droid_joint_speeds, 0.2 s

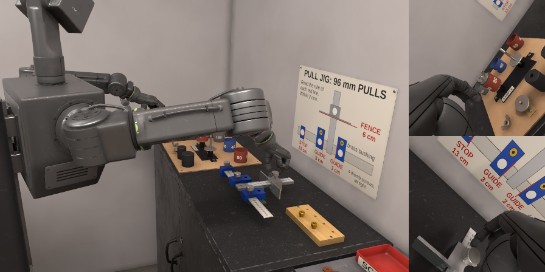R joints 101 30 -119 83 64 -59 84, 648 -174 92, -1 -1 -100, 95 -31 -1, 15, tips 8 20 104, 16 57 105, 5 38 58, -8 35 52, -18 34 47. L joints 99 90 -104 118 61 -37 18, 513 380 160, 32 12 -94, -90 36 -26, 53, tips 12 -6 104, 20 -72 105, 5 -72 106, -8 -34 56, -18 -33 50. Torso joints 769. Base. Camera -132 -866 561, 55 77 -33, 81 -58 2

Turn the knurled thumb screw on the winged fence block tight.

[0.00, 0.00, 0.00, 0.00, 0.00, 0.00, 0.00, 0.94, -0.027, 0.030, 0.001, 0.028, -0.024, 0.001, 0.000, 0.000, 0.000, 0.000, 0.000, 0.000, 0.000, 0.000, 0.000, 0.00, 0.00, 0.00, 0.00, 0.00, 0.00, 0.00, 0.34, 0.000, 0.000, 0.000, 0.000, 0.000, 0.000, 0.000, 0.000, 0.000, 0.000, 0.000, 0.000, 0.000, 0.000, 0.000, 0.000, 0.000, 0.000, 0.00]
